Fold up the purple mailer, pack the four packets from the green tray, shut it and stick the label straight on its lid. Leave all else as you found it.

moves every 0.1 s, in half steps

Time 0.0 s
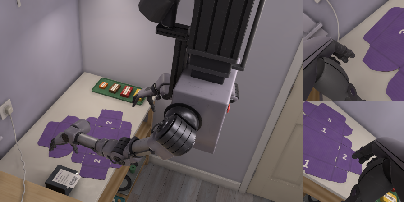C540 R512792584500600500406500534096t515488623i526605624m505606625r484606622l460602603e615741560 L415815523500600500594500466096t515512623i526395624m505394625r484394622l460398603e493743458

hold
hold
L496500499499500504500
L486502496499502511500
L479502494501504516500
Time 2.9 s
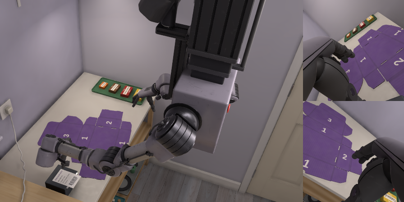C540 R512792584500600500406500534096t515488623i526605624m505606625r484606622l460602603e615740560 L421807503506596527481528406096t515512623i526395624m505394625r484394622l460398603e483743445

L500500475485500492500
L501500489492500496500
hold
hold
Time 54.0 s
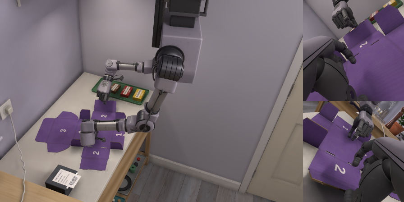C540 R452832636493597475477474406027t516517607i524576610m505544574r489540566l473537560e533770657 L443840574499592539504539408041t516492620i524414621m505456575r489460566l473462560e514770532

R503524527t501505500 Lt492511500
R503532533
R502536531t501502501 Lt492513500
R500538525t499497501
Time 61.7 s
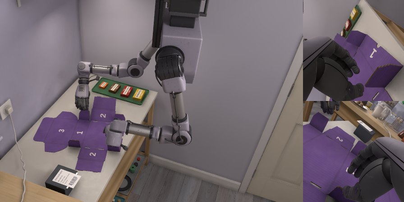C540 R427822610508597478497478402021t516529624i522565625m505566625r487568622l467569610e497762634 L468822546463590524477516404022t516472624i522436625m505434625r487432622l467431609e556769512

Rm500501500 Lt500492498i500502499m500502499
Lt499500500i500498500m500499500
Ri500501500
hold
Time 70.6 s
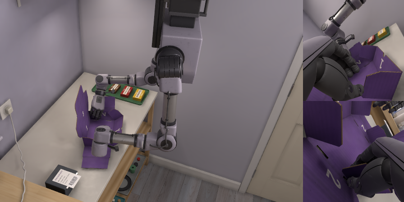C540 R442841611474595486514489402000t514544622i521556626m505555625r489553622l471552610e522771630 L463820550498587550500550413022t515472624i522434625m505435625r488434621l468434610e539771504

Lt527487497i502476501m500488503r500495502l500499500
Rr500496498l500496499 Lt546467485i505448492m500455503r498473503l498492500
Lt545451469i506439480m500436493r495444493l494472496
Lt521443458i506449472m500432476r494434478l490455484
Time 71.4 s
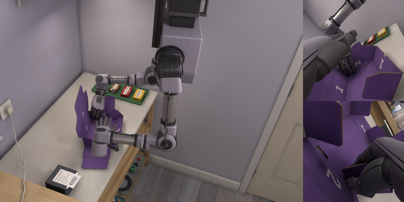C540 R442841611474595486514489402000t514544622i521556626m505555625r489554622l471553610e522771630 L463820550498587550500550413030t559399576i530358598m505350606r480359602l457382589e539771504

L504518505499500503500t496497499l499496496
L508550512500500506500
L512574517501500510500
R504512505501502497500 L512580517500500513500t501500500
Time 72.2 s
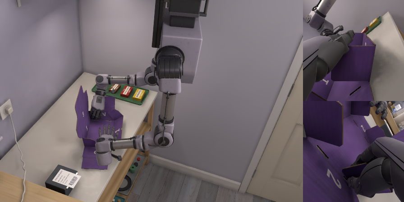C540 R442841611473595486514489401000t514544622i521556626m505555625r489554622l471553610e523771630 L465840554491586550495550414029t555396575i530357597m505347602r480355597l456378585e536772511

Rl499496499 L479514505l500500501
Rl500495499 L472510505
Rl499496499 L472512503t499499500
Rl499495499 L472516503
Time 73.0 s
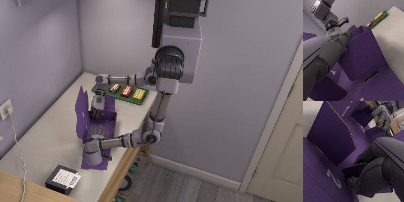C540 R442841611473595486514490401000t514544622i521556626m505555625r489554622l471552611e523771630 L452843555492586550496550414027t551394574i530357597m505347602r480355597l456378585e521772514

Rl499496499 L487522506499500496500
Rl499496499 L498516507499500492500l500499499
Rl499496499 L509512503500500487500t504502501
Rl499496499 L514510504501500483500t504502501
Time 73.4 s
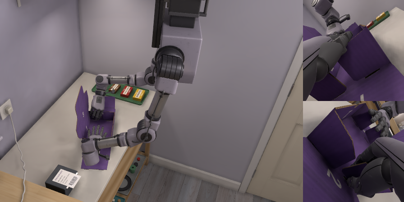C540 R442841611473595486514490401000t514544622i521556626m505555625r489554622l471553611e523771630 L452844556500586550500550414028t552395575i530357597m505347602r480355597l456378585e515771516

Rl499496498 L515512506499500484500t505502500l500499498
Rl499496498 L513512508499500485500t506502500
Rl499495499 L511514509501500489500
Rl499496499 L512514511499500492500t507503500l500499499
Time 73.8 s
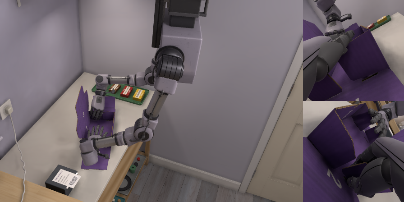C540 R442841611474595486514489401000t514544622i521556626m505555625r489554622l471553610e523771630 L453845558509586550506550414029t555396575i530357597m505347602r480355597l456379587e512770517

Rl499496499 L511516515498500494500t506503500
Rl499495499 L510516518
Rl499496499 L510518518l500499499
Rl499495499 L511518520t504502500l500499498
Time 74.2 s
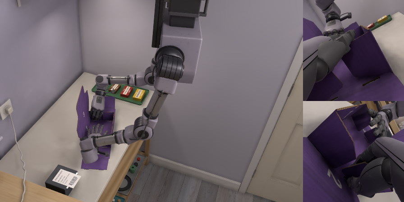C540 R442842611474595486514490401000t514544622i521556626m505555625r489554622l471553610e523771630 L453845561509586550506549413030t558397574i530357597m505347602r480355597l456377585e512770519

Rl499495498 L513518519t504502500
Rl499495499 L511520521501500497500t505502500
Rl499496499 L511520515t503501500l500500498
Rl499497499 L512518511t501500500l500499498
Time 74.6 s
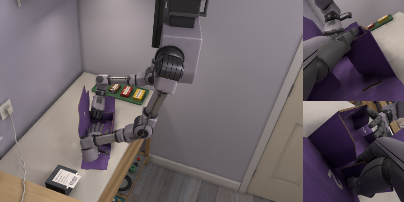C540 R442842611473595486514490401000t514544622i521556626m505554625r489554622l471552610e523771630 L453846564509586550506550413032t564399573i530357597m505347602r480355597l456378586e511770522

Rl499496499 L513518506t498499501l500499498
Rl498497499 Lt496499501l500499497
Rl498497499 Lt495499501l500498496
Rt502515494i499488496m500494498r500499500l499498499 Lt495498502l499497495
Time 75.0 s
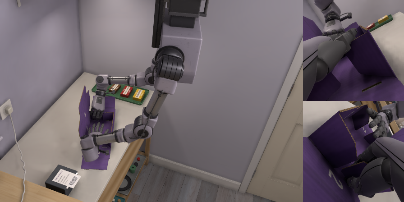C540 R442842611473595486514490401000t514544622i521556626m505554625r489554622l471552610e523771630 L453846564509586550506550414031t561398573i530357597m505347602r480355597l456379587e511770522

R502504506499502496500t500499500i500499500m500499500r500499500l500499500 Lt492497502l499496494
R501502504496502495500i500501500m500501500r500501500l500501500 L512516504t491497502l499496493
R501502504495500497500 Lt493498501l499496492
R501502504495500497500t500500499i500501499m500501499r500502500l500502500 L509512503l499496492
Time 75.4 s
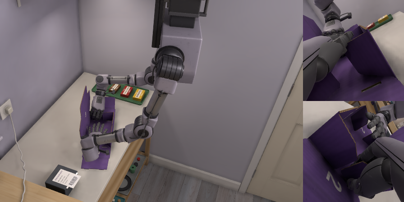C540 R442842611474595484513487402000t514542623i521558627m505556626r489555622l471553610e523771631 L453846564509586550506550413028t552395575i530357597m505347602r480355597l455376583e512770522

R501500502495500497500t501499500 Lt502501500l499496493
R503492501493500498500t501495500i500505499m500505499r500505500l499505500 Lt502501500l499497493
R508478504491500499500t501489501i501509499m500508500r499508500l498510500 Lt503501500l499497493
R511466507487502500500t501487501m500508500r499509500l497513499 Ll499497493
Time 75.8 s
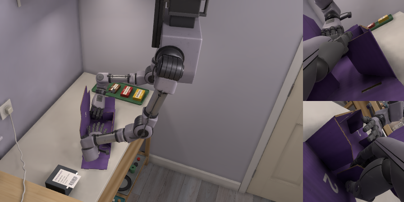C540 R443839611474594479513481403014t515534623i522564625m505562625r488561622l469560610e523772633 L453846565509586550506550413028t552395575i530357597m505347602r480355597l454373578e512770522

R513464508487502498500t500492502i500504500l498509499 Ll500498494
R512460511485500499500 Lt504501500l500499496
R509450514483500499500i500499500l500501500 Lt504502500l500499497
R510444516481500500500 Lt505502500l500500497
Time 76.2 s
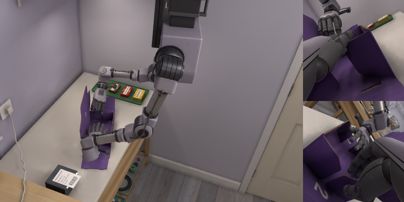C540 R445829613474591468513471405022t515529625i522566625m505565625r488566622l468567609e527772639 L453846564509586550506550413029t556396574i530357597m505347602r480355597l454372577e512770522

R510442516481500500500
R508438529492494488500t500498499i500501500m500502500r500502500l500501500 Ll500499496
R509430552509484472500 Ll500502500
R505434577517480463500t500498500 Ll501502503
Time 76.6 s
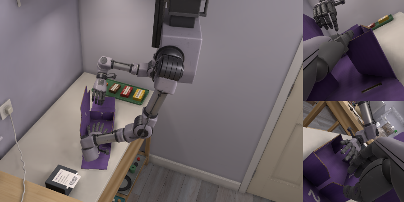C540 R447815621488593466515468406025t515527624i522567625m505567625r487567622l468568609e526771647 L453846565510586550507550413028t554396574i530357597m505347602r480355597l454373574e511770522

R507452601517484463500 Ll501503504
R509484615509494470500 Lt504502500l501502504
R513508620501502478500 Ll501502504
R514538605491510486500 Ll501502504
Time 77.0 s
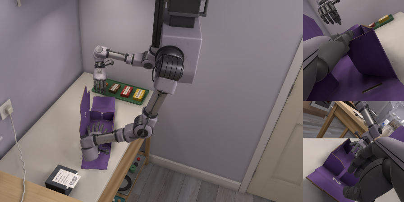C540 R449813644507595470512469406026t515526624i522567625m505567625r487568622l468568609e518766663 L453846565510586550507549413029t554396574i530357597m505347602r480355597l455375579e511770522

R517570581484518495500 Lt503501500l500502504
R517588545477524501500 Ll500502503
R518588509477524506500 Lt503501501l500501503
R512566492483518506500 Ll500501503
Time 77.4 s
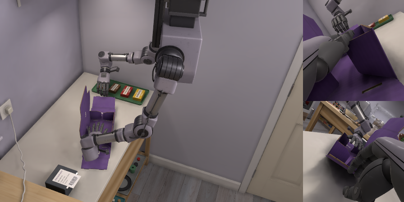C540 R452829651500589454498454411025t515526625i522567625m505567625r487568622l468568609e516762671 L453846565510586550507549413029t555396574i530357597m505347602r480355597l455377583e511770522

R508536491 Lt504502501l500501503
Rm500503502
Ri500502501 Ll501502503
Ri500503501m500505503 Ll500501501
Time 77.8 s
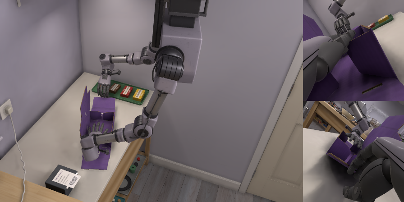C540 R452831651498588453497453412023t515526625i522565625m505564624r487568622l468568609e516762670 L453846565509586550506550413030t557397575i530357597m505347602r480355597l456378586e512770522

Ll500501501
R503502501t500502500i500501500m500502501r500497500l500498500 Lt502501500
R501502516t501507498i500497499m500501500
R500512519t502515496i499492498m500498499r501494500l501494500 Lt502501500
R499524504t503525491i499487496m500494497
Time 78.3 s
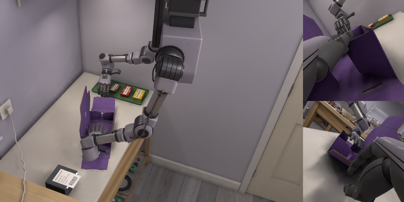C540 R452832654498588453497453412015t516533623i522562624m505565625r488564622l468565609e513761671 L453846565509586550506549413029t556396574i530357597m505347602r480355597l456378586e512770522

R502528489t503529488i499485495m500492497 Lt502501500
R503518491t499490504i500504502m500500502l500500501 Ll500500499
Rt499485506m500504503l500500501
Rt499489504i500503501m500503502 Lt502501500
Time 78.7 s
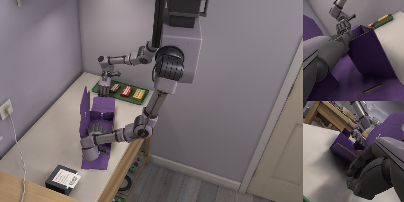C540 R452836652498588453497453412007t516538623i522560625m505562625r488561622l469563610e510761669 L453846565510586550506549413029t555396574i530357597m505347602r480355597l456379586e512770522

Rt499495502i500501501m500499501l500499499 Ll500501500
Rm500498500 Ll500501501
Rm500498500 Lt504501500
R506500500 Ll500499500
Lt502501501l500500501
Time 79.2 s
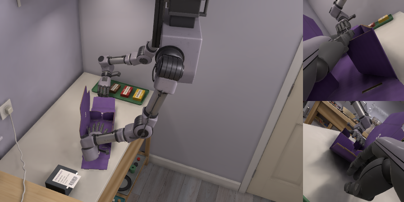C540 R452836652498588453497453412012t515533625i522561626m505560625r488561622l469562609e511761669 L453846565509586550506549413029t556396574i530357597m505347602r480355597l456379586e512770522

Lt502501501
Ll500499500
Lt503502500
R502500499498500501500t500499500i500501500m500501500r500501500l500501500 Lt501501500l500499499
